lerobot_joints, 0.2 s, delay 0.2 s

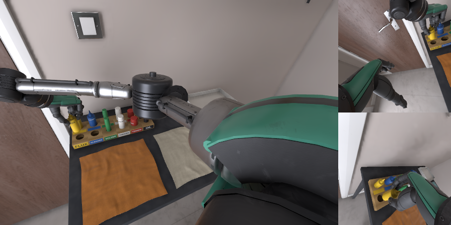R joints 83 19 -79 65 41 -108 110, 617 -180 124, -2 -3 -100, 31 -95 2, 21, tips 14 27 124, 24 63 125, 6 63 125, -10 42 56, -22 41 51. L joints 73 39 -65 124 43 -98 71, 461 64 192, 0 0 -100, -100 0 0, 96, tips 15 12 123, 21 -106 124, 4 -106 125, -13 -107 122, -28 -104 102. Torso joints 259. Base. Head -50 35. Camera 104 -68 523, 45 -63 -63, -76 -64 8
{"right_j1.pos": 83.2, "right_j2.pos": 19.3, "right_j3.pos": -78.8, "right_j4.pos": 65.4, "right_j5.pos": 41.1, "right_j6.pos": -107.9, "right_j7.pos": 110.0, "right_grip.pos": 22, "right_thumb_x.pos": 14.5, "right_thumb_y.pos": 26.6, "right_thumb_z.pos": 124.2, "right_index_x.pos": 24.0, "right_index_y.pos": 62.5, "right_index_z.pos": 125.4, "right_middle_x.pos": 6.1, "right_middle_y.pos": 62.8, "right_middle_z.pos": 125.3, "right_ring_x.pos": -10.3, "right_ring_y.pos": 42.5, "right_ring_z.pos": 56.0, "right_little_x.pos": -21.8, "right_little_y.pos": 41.4, "right_little_z.pos": 51.0, "left_j1.pos": 72.9, "left_j2.pos": 38.6, "left_j3.pos": -65.3, "left_j4.pos": 123.7, "left_j5.pos": 43.1, "left_j6.pos": -98.0, "left_j7.pos": 71.1, "left_grip.pos": 100, "left_thumb_x.pos": 15.1, "left_thumb_y.pos": 12.0, "left_thumb_z.pos": 123.1, "left_index_x.pos": 21.1, "left_index_y.pos": -105.7, "left_index_z.pos": 124.2, "left_middle_x.pos": 4.0, "left_middle_y.pos": -106.2, "left_middle_z.pos": 125.3, "left_ring_x.pos": -12.5, "left_ring_y.pos": -106.9, "left_ring_z.pos": 121.6, "left_little_x.pos": -28.1, "left_little_y.pos": -104.4, "left_little_z.pos": 102.2, "t1.pos": 259.0, "forward.pos": 0.0, "left.pos": 0.0, "turn_left.pos": 0.0, "pan.pos": -50.3, "tilt.pos": 35.4}

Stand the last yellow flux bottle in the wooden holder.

{"right_j1.pos": 80.5, "right_j2.pos": 18.9, "right_j3.pos": -79.3, "right_j4.pos": 64.2, "right_j5.pos": 39.6, "right_j6.pos": -105.3, "right_j7.pos": 111.0, "right_grip.pos": 7, "right_thumb_x.pos": 15.1, "right_thumb_y.pos": 38.1, "right_thumb_z.pos": 121.3, "right_index_x.pos": 22.9, "right_index_y.pos": 58.4, "right_index_z.pos": 124.2, "right_middle_x.pos": 5.8, "right_middle_y.pos": 56.5, "right_middle_z.pos": 122.9, "right_ring_x.pos": -10.1, "right_ring_y.pos": 42.1, "right_ring_z.pos": 56.1, "right_little_x.pos": -21.1, "right_little_y.pos": 40.6, "right_little_z.pos": 51.7, "left_j1.pos": 72.9, "left_j2.pos": 38.7, "left_j3.pos": -65.3, "left_j4.pos": 123.7, "left_j5.pos": 43.1, "left_j6.pos": -98.0, "left_j7.pos": 71.1, "left_grip.pos": 100, "left_thumb_x.pos": 15.1, "left_thumb_y.pos": 12.0, "left_thumb_z.pos": 123.1, "left_index_x.pos": 21.1, "left_index_y.pos": -105.7, "left_index_z.pos": 124.2, "left_middle_x.pos": 4.0, "left_middle_y.pos": -106.2, "left_middle_z.pos": 125.3, "left_ring_x.pos": -12.5, "left_ring_y.pos": -106.9, "left_ring_z.pos": 121.6, "left_little_x.pos": -28.1, "left_little_y.pos": -104.4, "left_little_z.pos": 102.2, "t1.pos": 259.1, "forward.pos": 0.0, "left.pos": 0.0, "turn_left.pos": 0.0, "pan.pos": -50.2, "tilt.pos": 35.4}
